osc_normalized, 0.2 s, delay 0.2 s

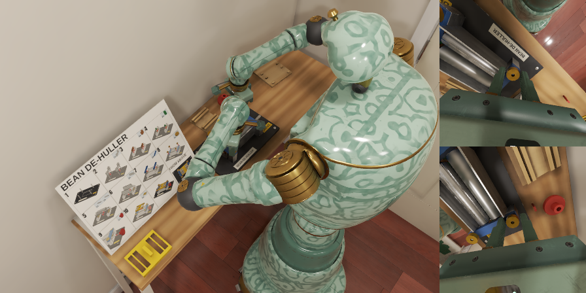R 438 -71 85, 0 -1 -100, 97 -25 0, 31. L 335 77 86, -1 -1 -100, -46 89 0, 31. Base. Camera -138 708 1286, 36 -42 -83, -76 -65 0

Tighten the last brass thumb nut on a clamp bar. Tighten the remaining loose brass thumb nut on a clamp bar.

[0.002, -0.002, 0.001, 0.000, 0.003, 0.651, 0.43, -0.002, 0.004, 0.004, 0.009, -0.010, 0.665, 0.44, 0.000, 0.000, 0.000]
